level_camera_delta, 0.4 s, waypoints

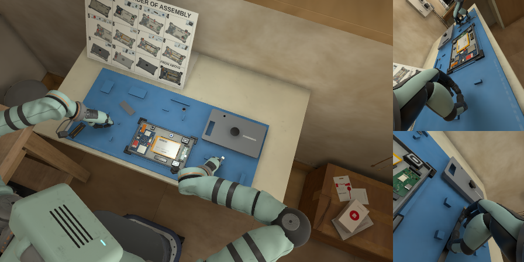R 86 984 234, 11 99 -6, 65 -3 76, 11, tips 13 23 88, 14 56 92, 6 36 62. L -301 958 387, 0 100 0, -99 0 -16, 0, tips 15 -33 89, 16 -46 90, 5 -36 61. Base. Camera 996, 3 93 36, 100 -3 0

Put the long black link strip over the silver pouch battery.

R501495501500500500497t501503502i500499500m500500500 L420501499500573500501t500503502i500497502m500500502 B500500500
